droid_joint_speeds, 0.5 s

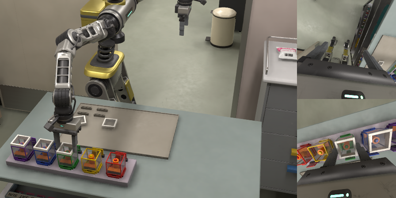R joints 30 110 -82 47 -43 64 21, 89 -798 113, 0 -12 -99, -100 1 0, 57. L joints 121 3 -95 78 -59 94 -106, 400 -52 306, 0 0 -100, 0 -100 0, 110. Torso joints 457. Base. Camera 676 -1867 1123, -20 80 -56, 97 24 0

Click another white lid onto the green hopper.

[0.00, 0.00, 0.01, -0.01, 0.00, 0.02, 0.00, 0.37, 0.00, 0.00, 0.00, 0.00, 0.00, 0.00, 0.00, 0.00, 0.001, 0.000, 0.000, 0.000]
